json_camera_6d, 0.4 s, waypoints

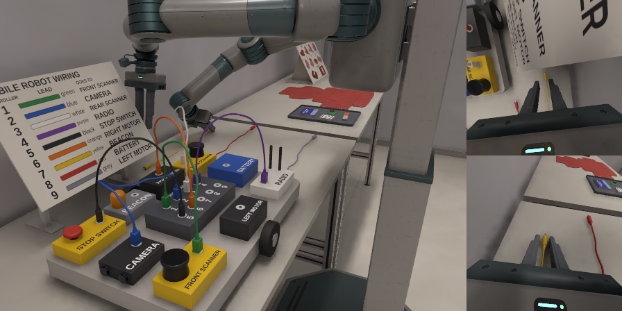R -104 -118 1635, 35 29 89, 90 17 -41, 25. L -290 -101 1233, -8 97 24, -89 -18 42, 25. Base. Camera 542, 0 -92 -39
{"right": {"position": [-0.104, -0.118, 1.635], "rotation": [0.269, -0.941, 0.205, 0.898, 0.169, -0.405], "gripper": 0.025}, "left": {"position": [-0.290, -0.101, 1.233], "rotation": [-0.444, 0.184, -0.877, -0.893, -0.175, 0.416], "gripper": 0.025}, "base": [0.000, 0.000, 0.000]}

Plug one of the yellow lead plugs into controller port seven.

{"right": {"position": [-0.104, -0.118, 1.635], "rotation": [0.269, -0.941, 0.206, 0.899, 0.168, -0.405], "gripper": 0.000}, "left": {"position": [-0.290, -0.101, 1.233], "rotation": [-0.444, 0.184, -0.877, -0.893, -0.175, 0.416], "gripper": 0.025}, "base": [0.000, 0.000, 0.000]}
